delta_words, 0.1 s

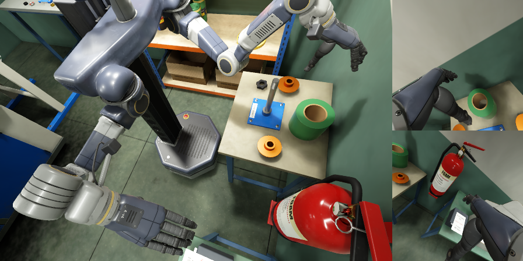R -165 470 21, 0 100 0, 94 0 -35, 96, tips 15 -36 106, 21 130 107, 4 130 108, -13 131 104, -31 125 83. L 318 474 413, 7 99 -12, -97 10 21, 96, tips 15 12 123, 21 -106 124, 4 -106 125, -13 -107 122, -28 -104 102. Base. Camera 835, -15 88 45, 99 17 0

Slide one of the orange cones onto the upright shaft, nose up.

R right 0 tipaway 0t500500500i500499500m500501500r500500500l500500500 L right 28 down 19 away 41 tipaway 0 B500500500
